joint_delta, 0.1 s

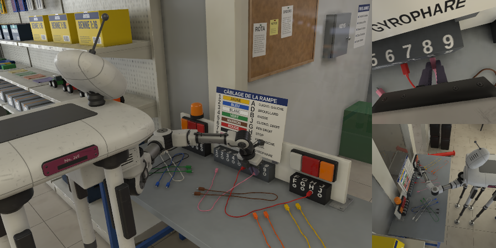R joints -35 90 88 96 -68 -79 -61, 854 -117 49, 42 0 -91, -2 -100 -1, 12. Torso joints 639. Base. Camera -255 -865 800, 63 69 -35, 72 -69 -6

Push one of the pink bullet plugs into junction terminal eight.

R505499501484507510508488 T499 B500500500
